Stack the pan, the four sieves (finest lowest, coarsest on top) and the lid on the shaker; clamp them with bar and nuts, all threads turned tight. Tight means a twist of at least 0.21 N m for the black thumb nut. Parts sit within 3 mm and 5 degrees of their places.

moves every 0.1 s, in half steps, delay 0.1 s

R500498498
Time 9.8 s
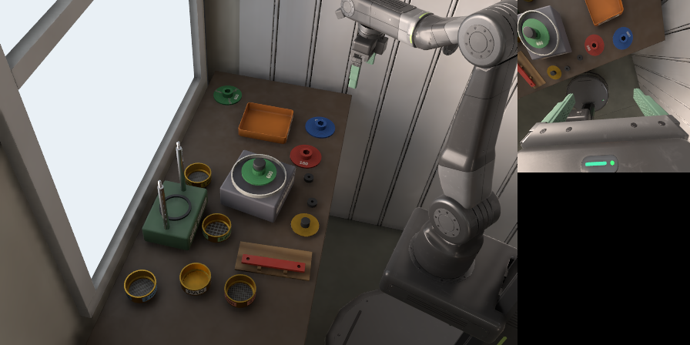C548 R576725538500600500550500586110e611637458

R489506487500502500500
R470518468500504500500
R453528448500506500500
R439536435500510500492
R432544429500510500500
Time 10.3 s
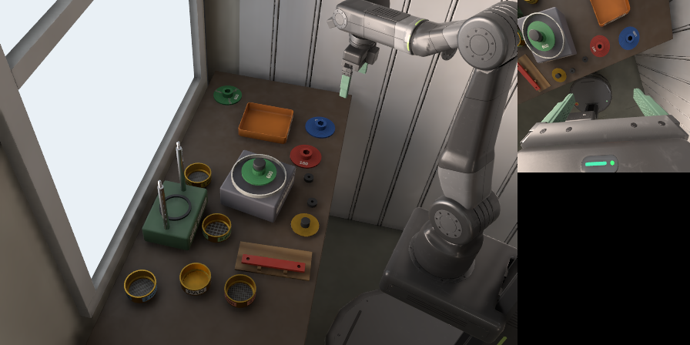C548 R569729531500600500553500585102e610637456

R430546428500510500500
R430544428500512502500
R432544429500512502500
R432544429500510502500
R430544428500510500500
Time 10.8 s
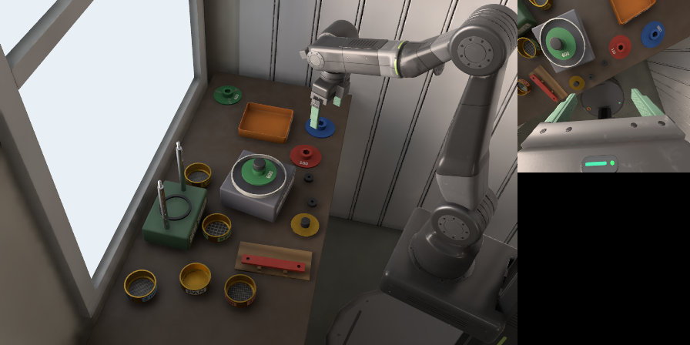C548 R548743510500600500562500578102e603638452

R431544426500510500500
R433546427500510502500
R432544429500512502500
R432544431500512502500
R430544430500510502500
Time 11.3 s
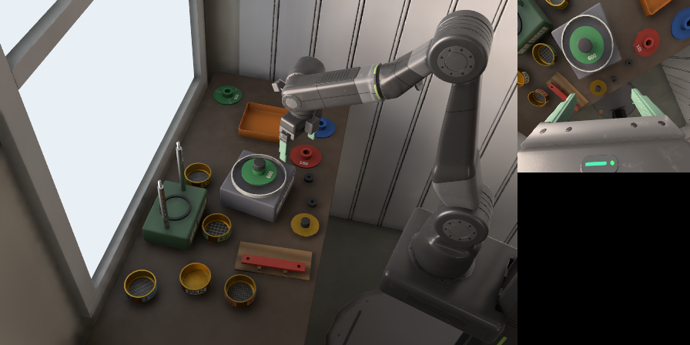C548 R531753493500600500570499572102e594640451

R432544429500510502500
R432544429500510500500
R432544429500510500500
R432544429498512501500
R432544431500512502500
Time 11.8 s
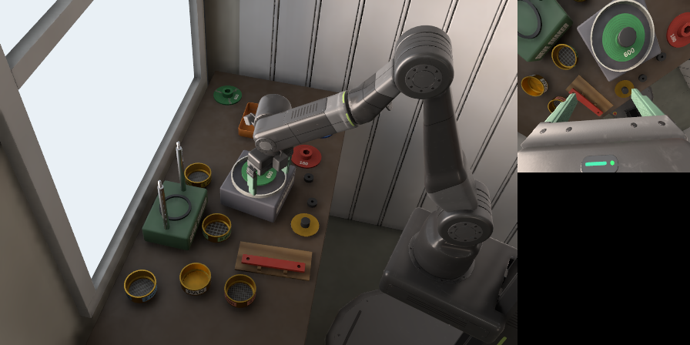C548 R513766474501600501576499565102e578645447

R432544431500510502500
R432544429500510502500
R432542429500510502500
R434542431500510502500
R434544431500512502500
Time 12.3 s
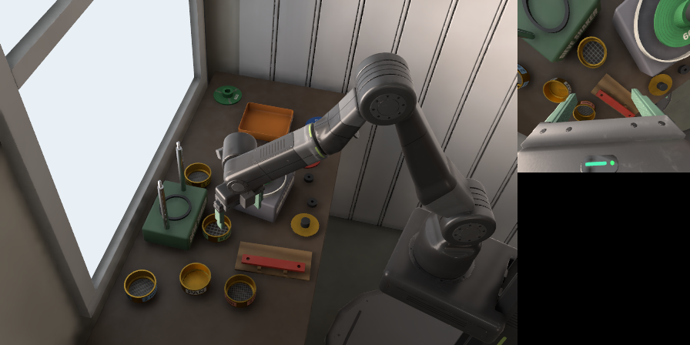C548 R494778456500600501582499557102e561655439

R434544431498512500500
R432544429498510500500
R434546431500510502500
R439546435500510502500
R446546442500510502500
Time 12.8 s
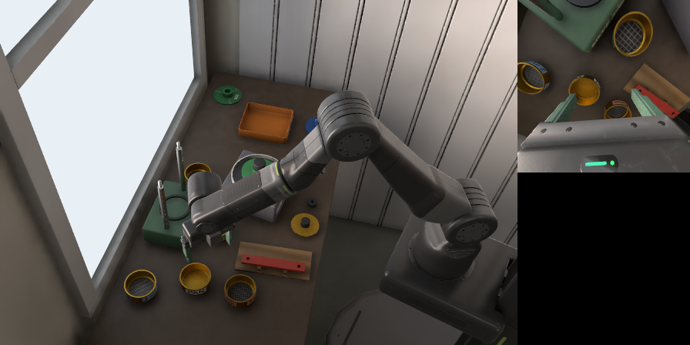C548 R474792436501600500588499547102e544672427

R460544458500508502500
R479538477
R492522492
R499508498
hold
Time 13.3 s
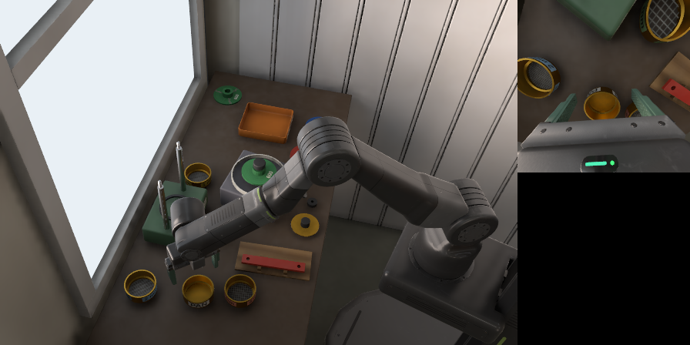C548 R468800429500600500590500544102e538680424

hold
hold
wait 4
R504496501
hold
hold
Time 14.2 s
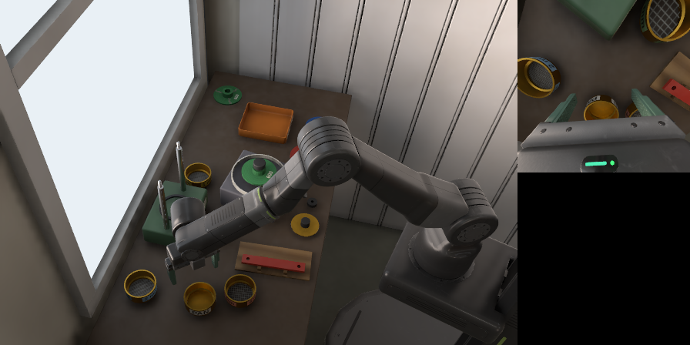C548 R468800429500600500590500544102e538680424

hold
R505482495500492500500
R508468485500484500500
R511474472500474500500
R513496462500468500500
R514510458500464500500
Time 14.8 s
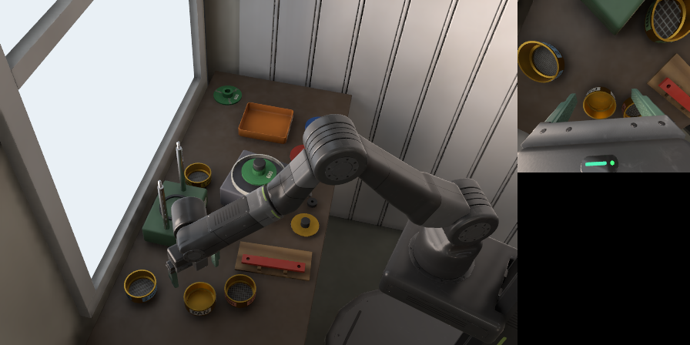C548 R469796425500600500583500556102e540677422

R514514458500464500500
R512516464500470500500
R511514470500478500500
R508508483500488500500
hold
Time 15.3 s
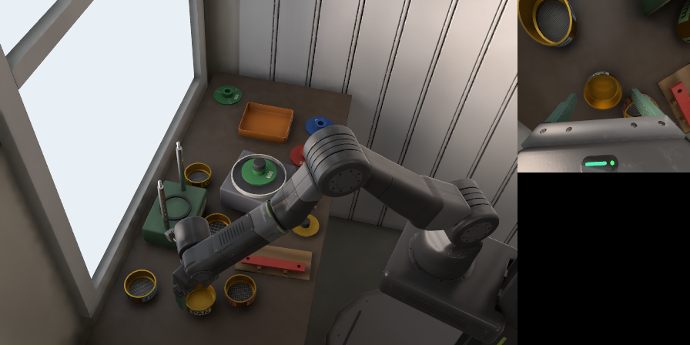C548 R472800415500600501565499576102e541678416

hold
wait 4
R502514500
R502530500498498500500
R502536500
R502526500
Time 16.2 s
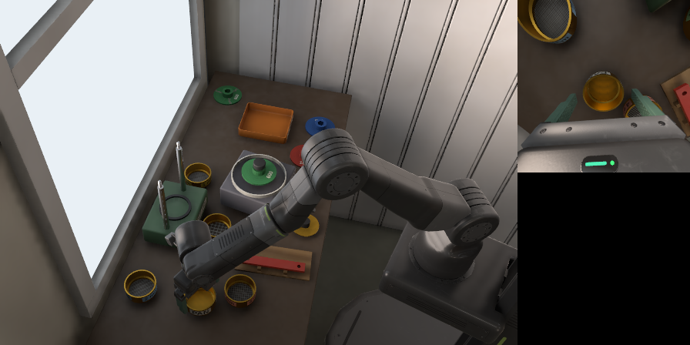C548 R472804415500600500564500577102e538682415

R504514499
hold
R502498500
hold
R502498500500500500464
hold
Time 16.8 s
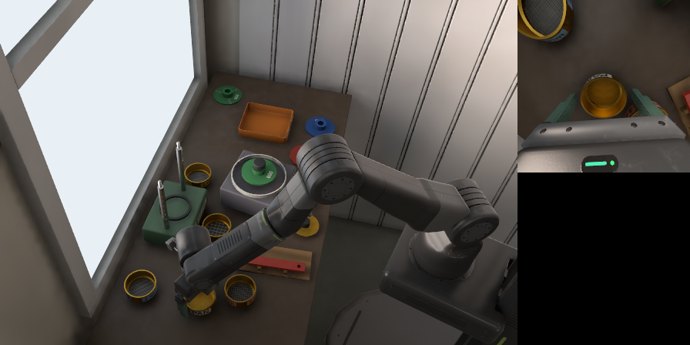C548 R472807415500600500564500577102e538683415

hold
hold
hold
hold
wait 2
R502468511500502500500
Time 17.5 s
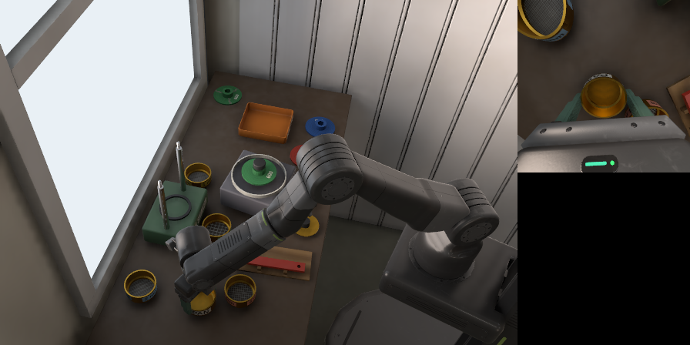C548 R472807415500600500564500577079e538683415

R499438520500504500500
R499416539500508502500
R500410555500510500500
R499406567500510500500
R497410573500510500500
